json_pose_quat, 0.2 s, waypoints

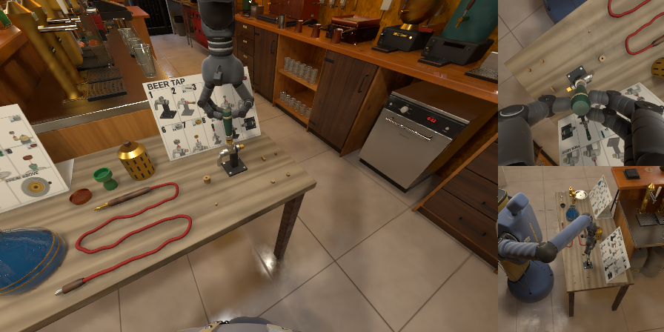R 665 90 229, 1 0 -100, 7 100 0, 22, tips 0 -26 158, 15 20 160, -15 18 160. Head 2 45. Camera 138 1 541, 71 3 -71, 4 -100 0
{"arm": {"position": [0.665, 0.090, 0.229], "rotation": [0.003, 0.037, 0.999, 0.000], "gripper": 0.022, "thumb": [0.000, -0.026, 0.158], "index": [0.015, 0.020, 0.160], "middle": [-0.015, 0.018, 0.160]}, "head": [0.038, 0.781]}

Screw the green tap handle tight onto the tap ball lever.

{"arm": {"position": [0.663, 0.089, 0.228], "rotation": [0.002, 0.256, 0.967, -0.002], "gripper": 0.007, "thumb": [0.000, -0.020, 0.156], "index": [0.015, 0.015, 0.158], "middle": [-0.015, 0.014, 0.158]}}
